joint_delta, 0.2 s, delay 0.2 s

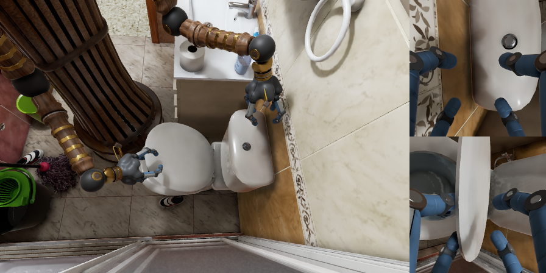R joints 2 -6 15 87 52 -83 -33, 530 -163 674, 24 73 -64, 94 0 35, 69, tips 0 -46 179, 43 0 179, 0 43 179, -45 -1 179. L joints 17 23 -20 96 11 -89 85, 802 238 913, 46 -8 -89, -18 -98 -1, 88, tips 0 54 179, 53 0 179, 0 -53 179, -54 0 179. Torso joints 435. Camera 802 -290 1666, -15 36 -92, 79 61 10

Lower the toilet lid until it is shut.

R529500538365541544292505t500499499i502500500m500503500r498502500 L500500500500500500500499t500500500i500500500m500500500r500500500
